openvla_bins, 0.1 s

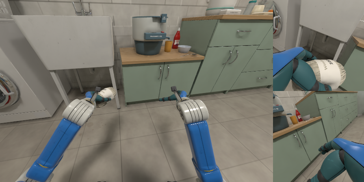R 181 29 543, -46 3 89, 84 -31 45, 96, tips 15 -12 123, 21 106 124, 4 106 125. L -183 32 542, 47 3 88, 84 31 -45, 58, tips 15 -7 124, 21 -79 125, 4 -79 126. Base. Head 0 34. Camera 818, 0 -82 -57

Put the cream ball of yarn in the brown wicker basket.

128 128 128 128 128 128 255 128 128 128 128 128 128 128 128 128 128 128 128 128 128 128 114 128 128 128 128 128 128 128 128 128 134 136 141 128 128
